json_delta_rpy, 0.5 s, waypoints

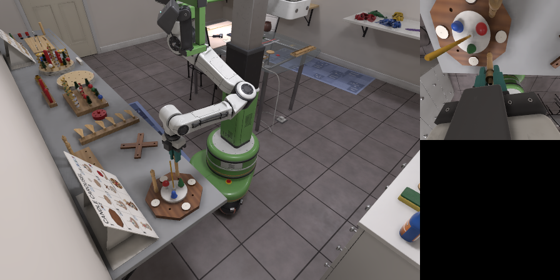R 569 272 927, 0 -1 -100, 23 -97 1, 18. Base. Camera 952 977 1718, -48 -58 -66, -78 63 1

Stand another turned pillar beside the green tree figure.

{"arm": {"position": {"x": -2.1, "y": 1.9, "z": -9.3}, "rotation": {"roll": 0.1, "pitch": 0.0, "yaw": 0.1}, "grip": 0.00}, "base": {"forward": 0.0, "left": 0.1, "turn_left": 0.0}}
